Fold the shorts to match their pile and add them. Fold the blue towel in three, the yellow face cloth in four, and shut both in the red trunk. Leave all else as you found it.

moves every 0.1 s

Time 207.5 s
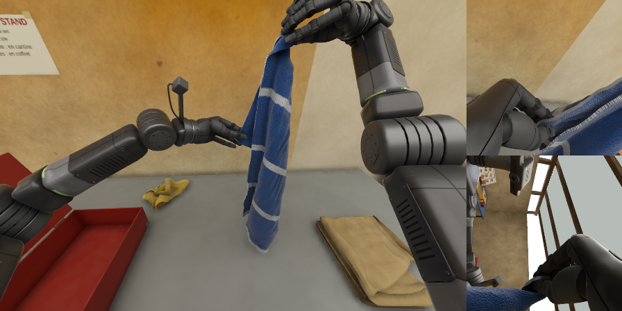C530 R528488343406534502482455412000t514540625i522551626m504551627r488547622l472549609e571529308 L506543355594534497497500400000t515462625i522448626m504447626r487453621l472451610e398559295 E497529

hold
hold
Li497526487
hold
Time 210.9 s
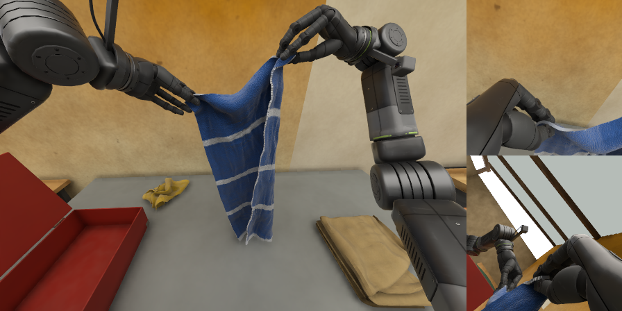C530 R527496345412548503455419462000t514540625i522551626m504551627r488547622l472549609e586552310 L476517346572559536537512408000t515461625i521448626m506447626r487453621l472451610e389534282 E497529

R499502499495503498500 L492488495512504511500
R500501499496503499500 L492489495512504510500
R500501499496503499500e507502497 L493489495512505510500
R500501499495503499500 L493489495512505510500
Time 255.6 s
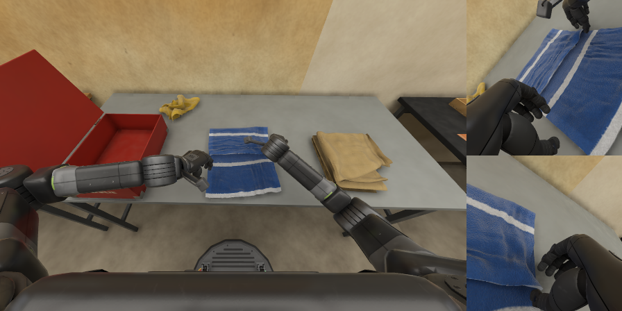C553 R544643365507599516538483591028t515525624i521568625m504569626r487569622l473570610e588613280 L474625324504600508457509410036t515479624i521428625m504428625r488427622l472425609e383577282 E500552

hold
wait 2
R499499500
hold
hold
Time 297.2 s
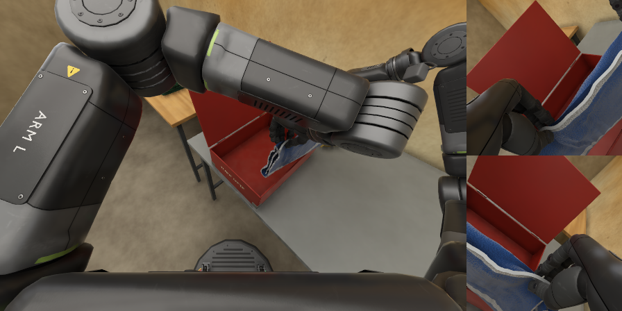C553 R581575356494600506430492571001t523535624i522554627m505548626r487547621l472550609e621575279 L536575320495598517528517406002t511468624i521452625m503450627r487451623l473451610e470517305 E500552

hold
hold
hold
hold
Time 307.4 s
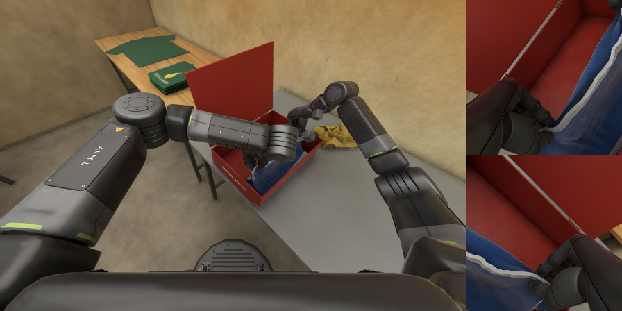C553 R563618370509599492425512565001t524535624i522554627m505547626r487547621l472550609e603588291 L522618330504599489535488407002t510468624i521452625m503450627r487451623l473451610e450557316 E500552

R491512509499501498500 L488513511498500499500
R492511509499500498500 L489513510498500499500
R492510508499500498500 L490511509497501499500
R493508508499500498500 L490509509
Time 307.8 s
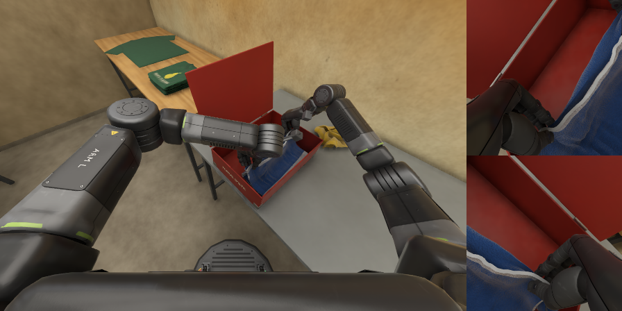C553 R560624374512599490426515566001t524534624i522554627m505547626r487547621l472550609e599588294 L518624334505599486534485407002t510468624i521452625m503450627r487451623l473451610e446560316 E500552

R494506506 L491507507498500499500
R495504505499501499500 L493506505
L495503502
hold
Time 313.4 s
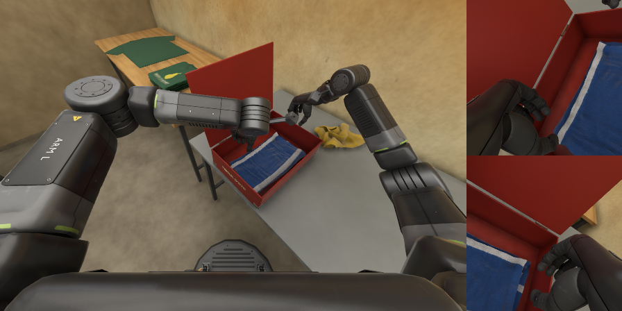C553 R563604374504600496447506585028t515526624i521568626m504569625r488569622l473571609e605584292 L513607343501600494513494401028t515475625i521431626m504432625r487431621l472429609e436548316 E500552

R525489480501511501500 L503490492502507500500
R526491479501512500500 L503491492501507500500
R527491478501512500500 L502492491501507500500
R528492477501512500500 L501492491501507500500
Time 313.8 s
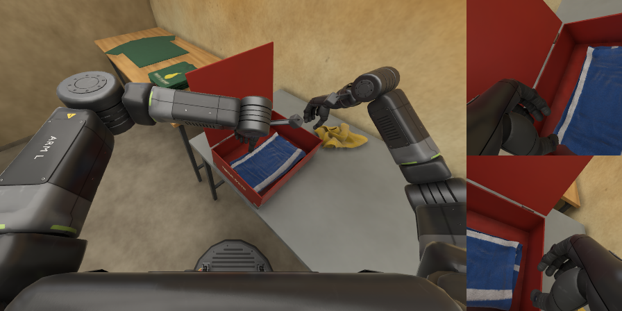C553 R576600364502600497464503593028t515526624i521568626m504569625r488569622l473571609e615584282 L514603339500600497501497400028t515475625i521431626m504432625r487431621l472429609e435546316 E500552

R530493477501512501500 L500493490501507500500
R532494476501512501500 L499494490502507500500
R533494475500512500500 L499495490502507500500
R533495475500512500500 L498495490501507500500e494495499
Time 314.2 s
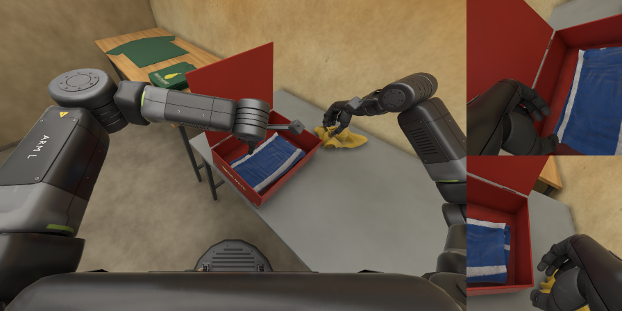C553 R590598355501600499482502598028t515526624i521568626m504569625r488569622l473571609e624581269 L514601336500600499491499400028t515475625i521431626m504432625r487431621l472429609e433545316 E500552

R532496477501511500500 L498496490501506499500e493496499
R530497479501510500500 L497497491501505499500e495498499
R525497482501508500500 L497498493501504500500e497497499
R518499486500506500500 L498499495500504500500
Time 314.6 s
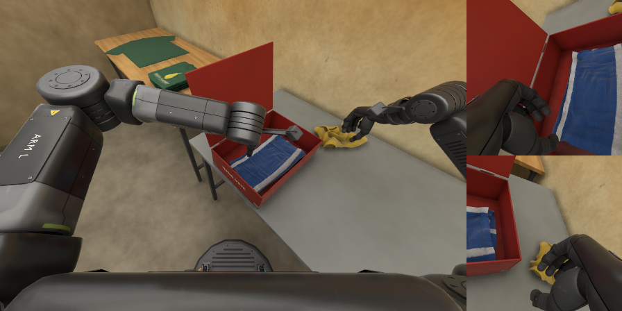C553 R602598347500600500495500600028t515526624i521568626m504569625r488569622l473571609e632575255 L514600333500600500484500401028t515475625i521431626m504432625r487431621l472429609e430544315 E500552

R509499492 L499499497
hold
R499498500500500500500
R499498500
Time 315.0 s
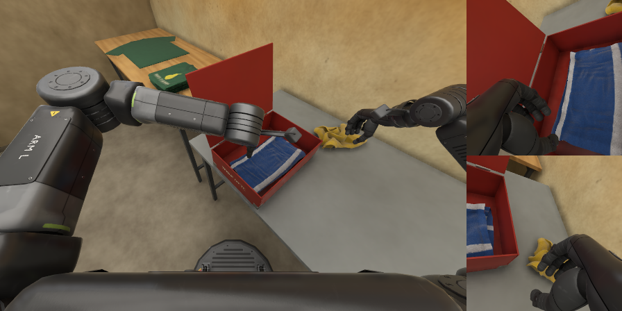C553 R604598346500600500497500600028t515526624i521568626m504569625r488569622l473571609e633572252 L514600332500600500482500402028t515475625i521431626m504432625r487431621l472429609e430544315 E500552

R500499500
R503502506500498500500
R506507513500496500500
R509512520500493500500
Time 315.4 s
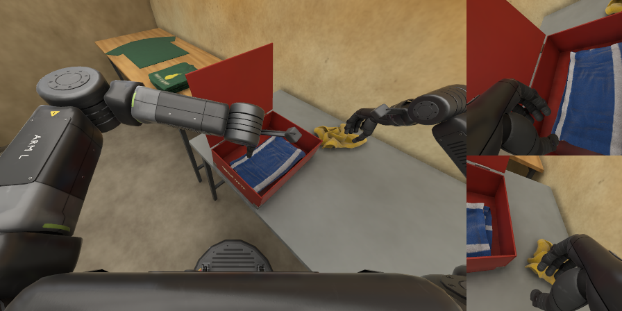C553 R606600350500600500493500600028t515526624i521568626m504569625r488569622l473571609e632574255 L514600332500600500482500402028t515475625i521431626m504432625r487431621l472429609e430544315 E500552

R510515524500491499500
R510517524501491499500
R509519523501491500500
R507520521500491500500
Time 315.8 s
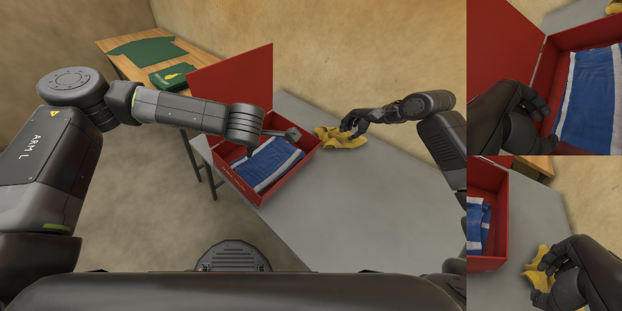C553 R610607359500600500481500598028t515526624i521568626m504569625r488569622l473571609e628580262 L514600332500600500482500402028t515475625i521431626m504432625r487431621l472429609e430544315 E500552

R505521519500491500500
R504522518501492499500
R503524517501492499500
R502524514500492500500
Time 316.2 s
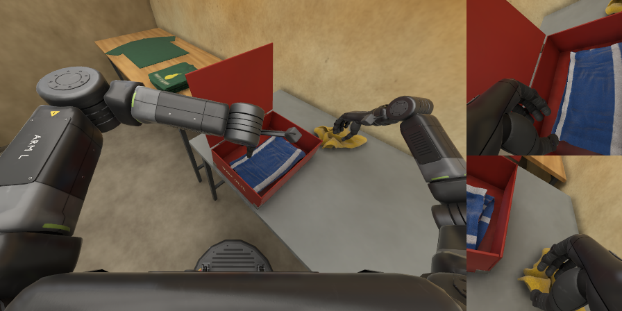C553 R612617367500600500468500595028t515526624i521568626m504569625r488569622l473571609e622585269 L514600332500600500482500402028t515475625i521431626m504432625r487431621l472429609e430544315 E500552

R501522512501493500500
R500518509501494500500
R499514506500496499500
R499507503500498499500
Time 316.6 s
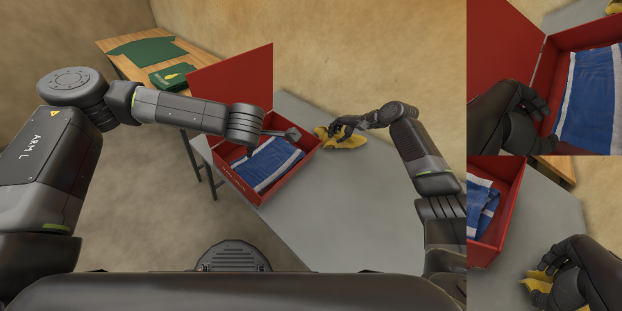C553 R612627372500600500460500592028t515526624i521568626m504569625r488569622l473571609e618587274 L514600332500600500482500402028t515475625i521431626m504432625r487431621l472429609e430544315 E500552

hold
hold
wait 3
R498498499
hold
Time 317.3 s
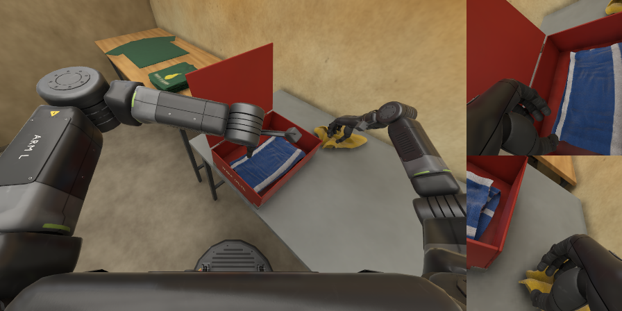C553 R612627372500600500460500592028t515526624i521568626m504569625r488569622l473571609e618587274 L514600332500600500482500402028t515475625i521431626m504432625r487431621l472429609e430544315 E500552

hold
hold
R499501499500497500500t500502500i500498500r500498500l500498500
R499504500500494500500t501507499i500496499m500498500
R499507501500491500500t500502500i500498500m500499500l500499500
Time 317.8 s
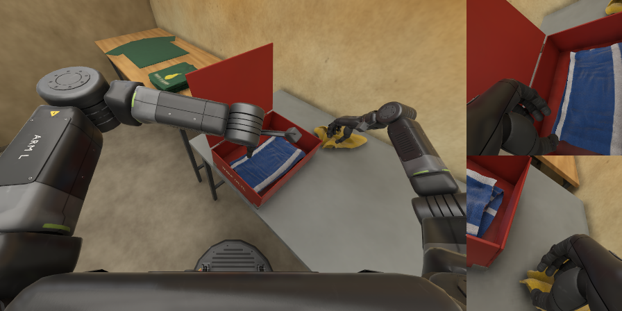C553 R612628372500600500456500590024t515528624i521566625m504568625r488568622l472570609e617588275 L514600332500600500482500402028t515475625i521431626m504432625r487431621l472429609e430544315 E500552

R498509501501488500500t501507498i500496499m500498499
R499510501501487500500t500497500i500502500m500499500
R499511501500488500500i500502500
R499512501500488500500
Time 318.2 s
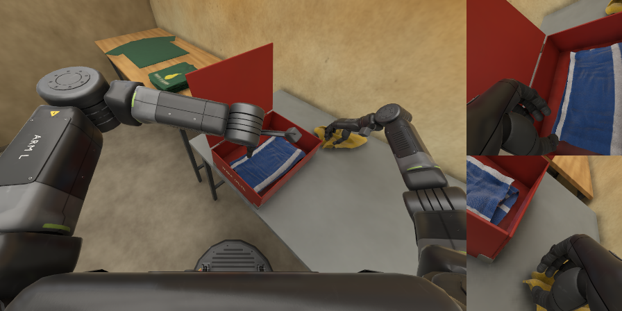C553 R612633373500600500441500581022t515529623i521566625m504567625r488567622l472569609e614588280 L514600332500600500482500402028t515475625i521431626m504432625r487431621l472429609e430544315 E500552

R499513500500488500500t500498501
R499514500500490500500
R500514500500493500500
R500513501500495500500
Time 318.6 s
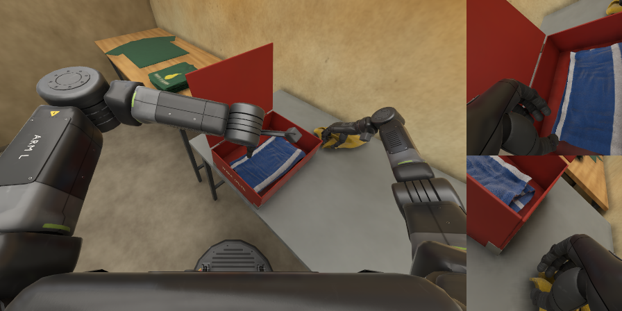C553 R612639373500600500430500571025t515527624i521567625m504567625r488567622l472569609e610588285 L514600332500600500482500402028t515475625i521431626m504432625r487431621l472429609e430544315 E500552

R500512500500497499500
R499511499500498499500
R499508499
R499503500500499500500
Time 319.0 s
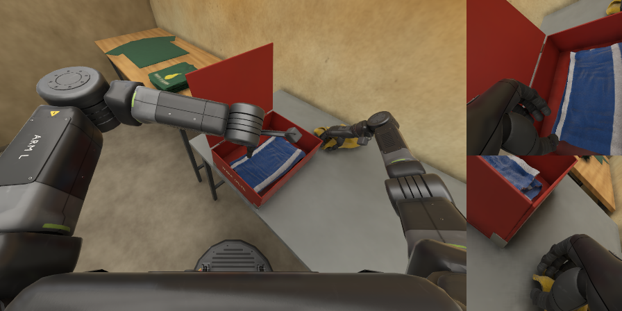C553 R612644374500600500428500569024t515527624i521567625m504567625r488567622l472569609e608588287 L514600332500600500482500402028t515475625i521431626m504432625r487431621l472429609e430544315 E500552

R499500499
hold
hold
Rr499501500
R499499499t500503500i500498500m500498500r500498500l500497500
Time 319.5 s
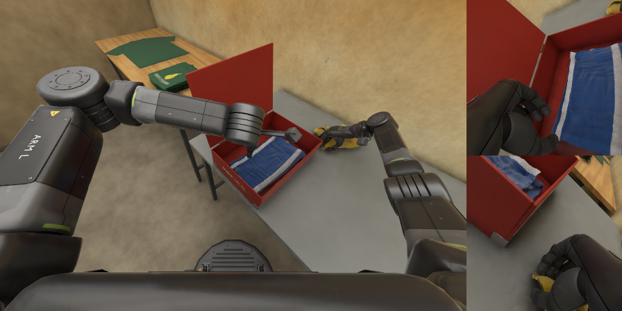C553 R612645374500600500427500568024t515527624i521567625m504566625r488567621l472569609e607588288 L514600332500600500482500402028t515475625i521431626m504432625r487431621l472429609e430544315 E500552

R499501500t500505500i500496500m500495500r500496500l500495500
R499502500r500496500l500495500
R500502500t500504500i500496500m500495500r500496500l500495500
R500502499t500504500i500496500m500495500r500496500l500495500
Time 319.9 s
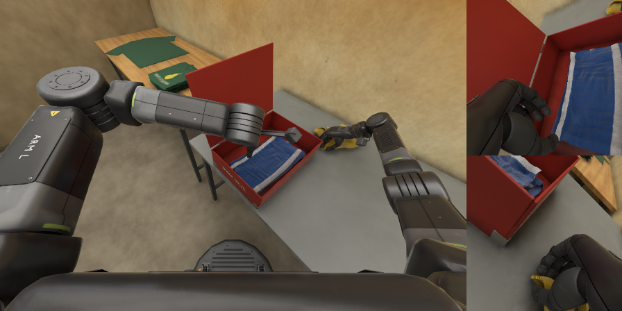C553 R613646374500600500427500568016t515531624i521563625m504562625r487563621l472565609e607587288 L514600332500600500482500402028t515475625i521431626m504432625r487431621l472429609e430544315 E500552

R500503499t500504500i500496500r500496500l500495500
R500504499t500504500i500496500m500496500r500496500l500495500
Rt499504500i500496500m500496501r500496500l500495500 L499499499
Rt499505500i500496500r500496500l500495500
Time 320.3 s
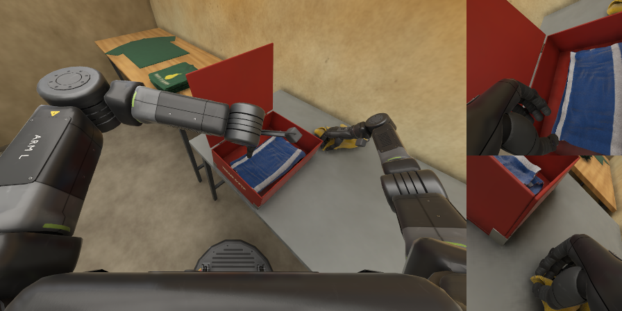C553 R613646375500600501427500568006t516536625i521558625m504556624r488558621l472558609e606587290 L514600332500600500482500402028t515475625i521431626m504432625r487431621l472429609e430544315 E500552

Rt499505500i500495500m500496501r500496500l500495500
Rt499506499i500495500m500496500r500496500l500495500
Rt499508499i500494500m500501500r500496500l501495500
Rt499504499i500494499m500501500r500496500
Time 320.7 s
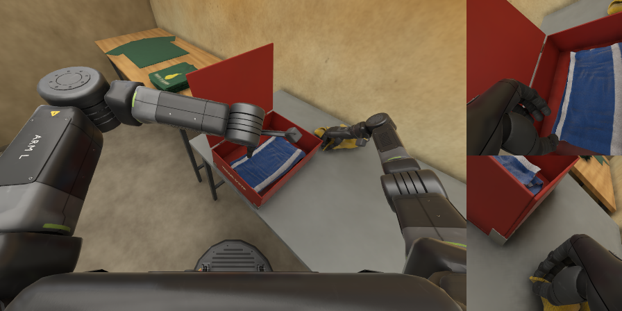C553 R613646375500600501427499568001t516537626i521554626m504553625r487552621l472551609e606587290 L514600332500600500482500402028t515475625i521431626m504432625r487431621l472429609e430544315 E500552

Ri500492498r500495500
Rt500516494i499491496m500496499l500499500
Rt503531486i498484493m501492497r500497500
Rt505544475i497477488m501488495
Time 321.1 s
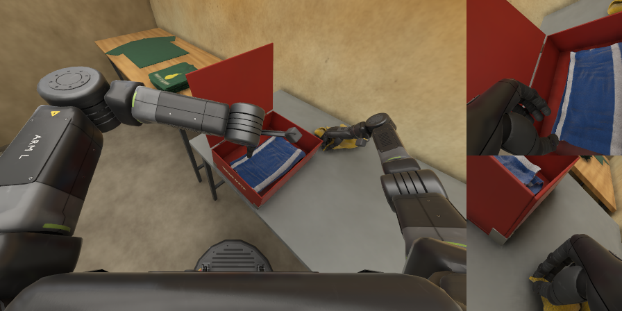C553 R613646375500600501427500568000t516539625i522553626m504553625r487548622l473549609e606587290 L514600332500600500482500402028t515475625i521431626m504432625r487431621l472429609e430544315 E500552

Rt505543475i497476488
Ri496476488
hold
Lt500501500m500499501r500499500l500499500
R500496497 L498499499500500499500t500506500i500494500m500493501r500493500l500494500
R500488496500500501500 L497498500500499498500t500507500m500493500l500493500
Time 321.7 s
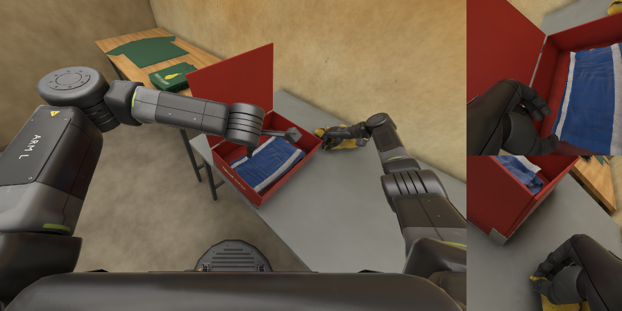C553 R613646375500600501427500568000t516540625i522553626m504553625r487548622l472549609e606587289 L514600332500600500482500402029t515475625i521431626m504431625r487431622l472428609e430544315 E500552

R501478495501500501500 L495497500501498496500
R502470494502500502500t505542475m501489494 L493496499501498495500
R502466492502500502500 L492495499500499494500
R503465492502500502500 L492495500500498494500
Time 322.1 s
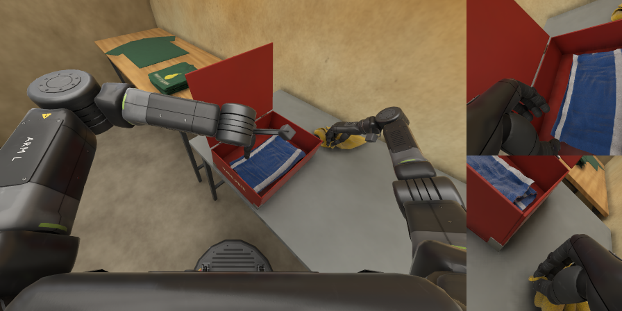C553 R614636372498600503427497568000t516540625i522553626m504553625r487547622l472549609e611587284 L512599332507600500485502401041t515482625i521425626m504425625r487424622l472422609e425545314 E500552

R503466491502500502500i497475487 L492496500500498493500
R504467490503501503500 L492496500500498493500
R505468488504501504500 L491495501501498492500
R507468487504501505500e516494483 L491495500501498492500
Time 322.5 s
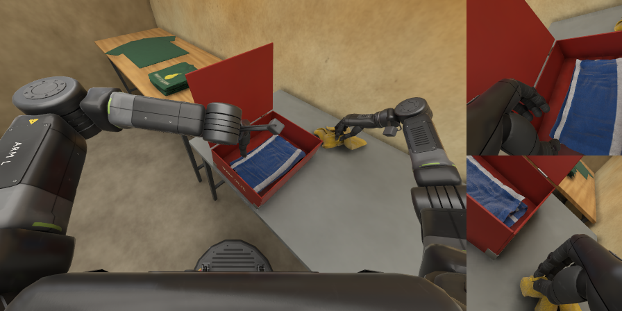C553 R616622369494600507428491569000t516540625i522553626m504553625r487547622l472549609e617585278 L509598333517598501488504401042t515482625i521425626m504425625r487424622l472422609e418547312 E500552

R508468485504501505500 L491495500500497492500
R508468484504501505500 L491495500500497492500
R508468484505501505500 L490494500500497492500
R508469484505501505500 L490495500501498492500
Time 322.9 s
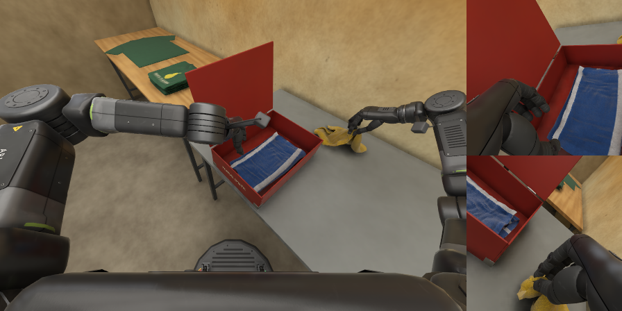C553 R620608363487598514430481569000t516541625i522553626m504553625r487547622l472549609e623581270 L506595333529596503492505400042t515482625i521425626m504425625r487424622l472422609e410550309 E500552

R506469484505501505500 L490495500501498492500e484503492
R505469485504502505500 L490495500500497492500
R504469487504502505500 L490495501500497492500
R503468488505501505500 L490495501500498492500
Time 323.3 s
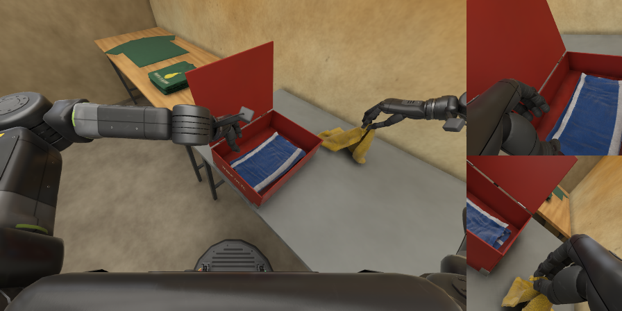C553 R622597358481596519433473569000t516541625i522553626m504553625r487547622l472549609e628579264 L503593334538592504496506400042t515482625i521425626m504425625r487424622l472422609e403552305 E500552

R500469490505500504500 L490495501500498492500
R497468492505501504500 L491495500501497491500
R495468494504501505500 L491496500501497492500
R495468494504500505500 L491496500500498492500
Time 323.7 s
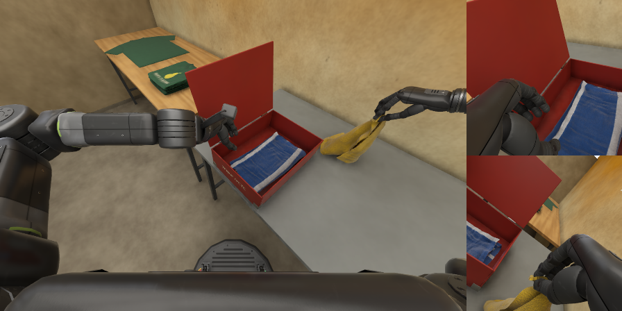C553 R622583354475593527436463567000t516541625i522553626m504553625r487547622l472549609e630577260 L500591335550586507501507400042t515482625i521425626m504425625r487424622l472422609e396555301 E500552

R493467494505499505500 L491495500500498492500
R492467493505500505500e504493494 L491495500500497492500
R491467493505500505500 L491496500500497492500
R492466492505500505500m501488494 L491495501501498492500
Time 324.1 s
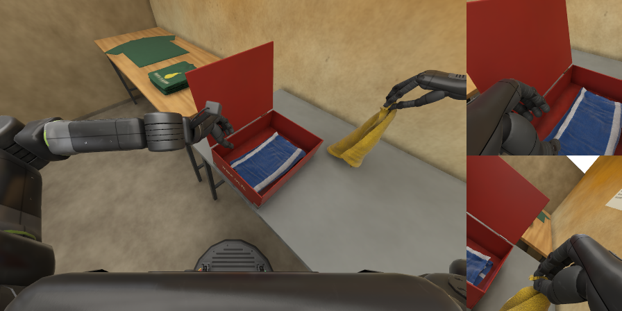C553 R619571352469589532438455565000t516541625i522553626m504553625r487547622l472549609e631574259 L497589335558581509505507400042t515482625i521425626m504425625r487424622l472422609e391558296 E500552

R490466492505500505500 L491496500501498492500
R490466492505500505500 L491496501500497492500
R489468492505500505500 L491496500500497493500
R489468492506500505500t505541476 L491495500501498492500
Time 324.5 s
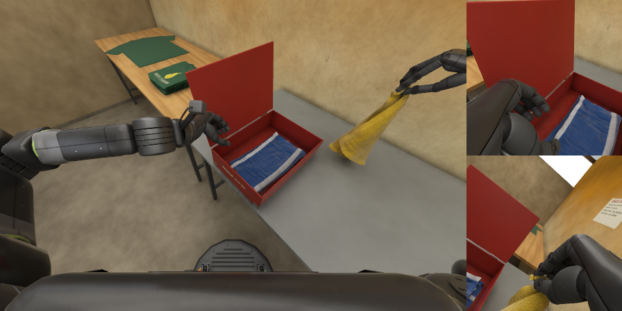C553 R615557350462584539442446561000t516542624i522554626m503552625r487547622l472549609e632573258 L494588336567574511510507401042t515482625i521425626m504425625r487424622l472422609e386561292 E500552

R489469492505500504500 L491496500501498492500
R488469492505500504500 L491496501500498492500e490502488
R488469492505500505500 L492496501500498492500
R488472492505500505500i497473487 L491496501500497492500
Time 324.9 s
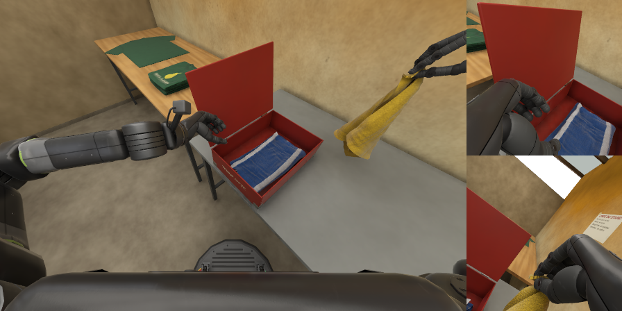C553 R610543347457578546446437556000t516542624i522554626m503552625r487547622l472549609e632571258 L491586336575565514514506401042t515482625i521425626m504425625r487424622l472422609e382563286 E500552

R487472493505500505500 L492496500500497493500
R486473494505500504500 L492496500500498493500
R484474496504499504500e501494502 L492497500500498493500
R482474498504499504500 L491497501501498493500
